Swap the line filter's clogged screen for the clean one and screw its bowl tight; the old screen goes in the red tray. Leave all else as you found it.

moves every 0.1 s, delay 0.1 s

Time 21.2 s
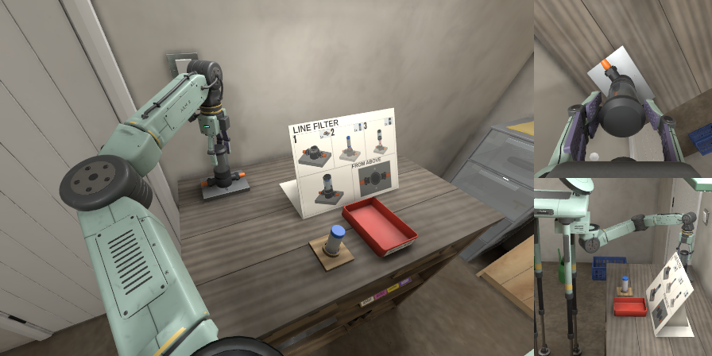C540 R460593389500600500461500408066e438559306 E479539

R500500500500479500460
R500500500500455500460e501496499
R500500500500443500490
R500499499500441500490e500495498
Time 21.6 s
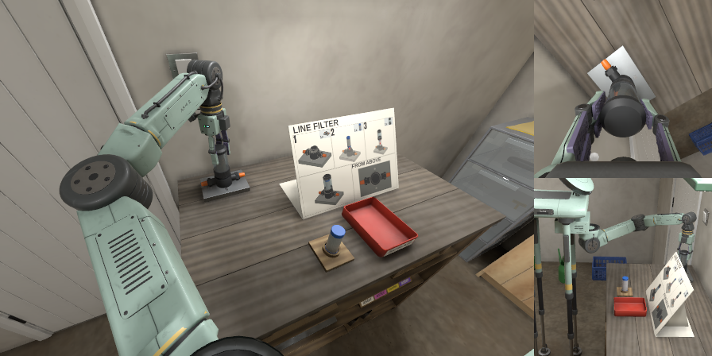C540 R460593390500600500496500400055e438558306 E479539

R500499499500440500490
R500499499500442500500e501493499
R500499499500441500500
R500499498500440500500e501491498
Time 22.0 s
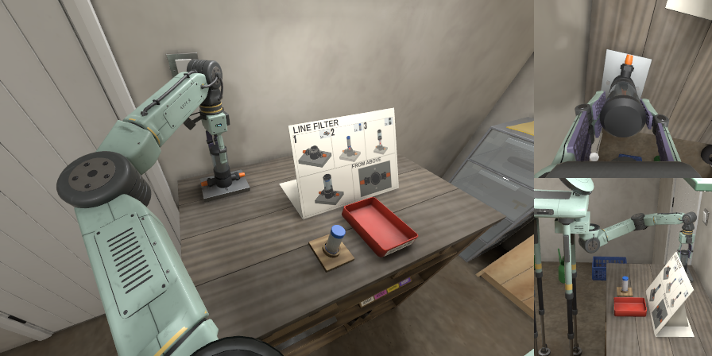C541 R460593390500600500572499430055e438556306 E479539

R500499498500441501500
R500499498500442501500e501492498
R501498498499441501500
R501498498499442501500e503491497
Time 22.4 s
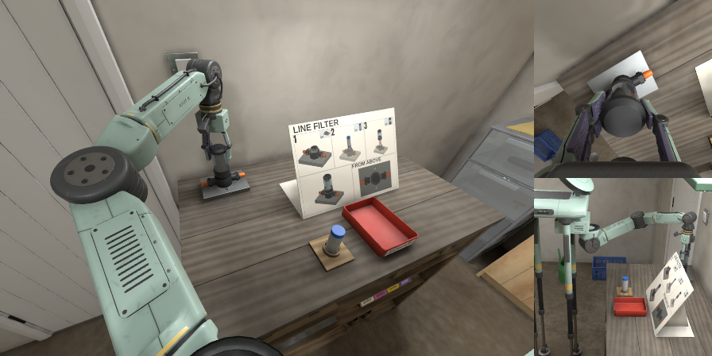C541 R460593390501600500600499506055e439553305 E479539

R501498498499442501500
R501498498499441501500e504491498
R501498498499440501500
R502498498499440501500e504490498
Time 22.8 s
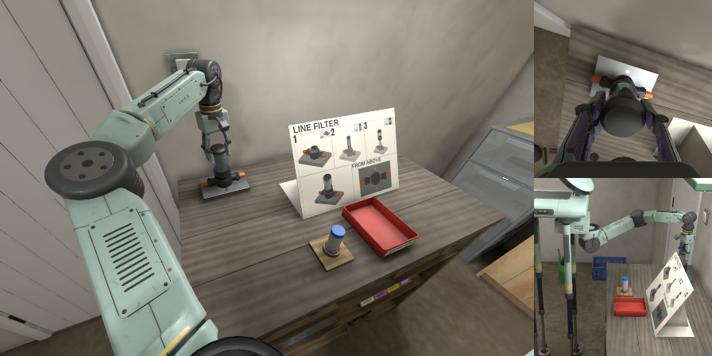C541 R460592390501600500562500578055e439550304 E479539

R502498498499442501500
R502497498499442500500e505489498
R502497499499441500500
R502497499499440500500e507489499
